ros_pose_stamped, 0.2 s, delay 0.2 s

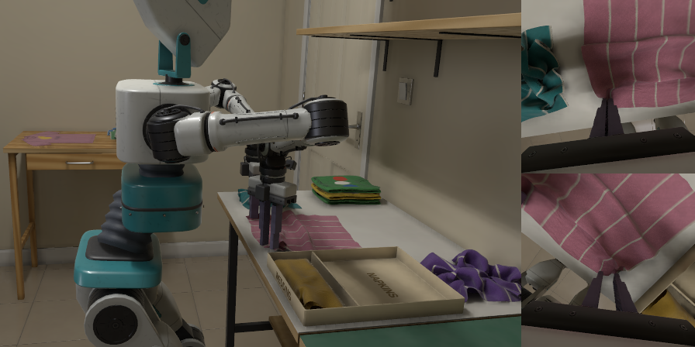R 313 -68 21, 0 0 -100, 53 -85 0, 25. L 327 178 19, 0 0 -100, -1 -100 0, 2. Base. Camera -30 -1318 513, 23 94 -23, 97 -23 5
right_pose: {position: {x: 0.3134, y: -0.0680, z: 0.0211}, orientation: {x: 0.961, y: 0.277, z: 0.001, w: 0.002}}
right_gripper: {position: 0.0246}
left_pose: {position: {x: 0.3270, y: 0.1777, z: 0.0194}, orientation: {x: -1.000, y: 0.007, z: -0.001, w: 0.001}}
left_gripper: {position: 0.0020}
base: {forward: 0.0000, left: 0.0000, turn_left: 0.000}

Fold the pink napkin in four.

right_pose: {position: {x: 0.3130, y: -0.0677, z: 0.0160}, orientation: {x: 0.961, y: 0.278, z: 0.001, w: 0.002}}
left_gripper: {position: 0.0000}
base: {forward: 0.0002, left: 0.0000, turn_left: 0.000}
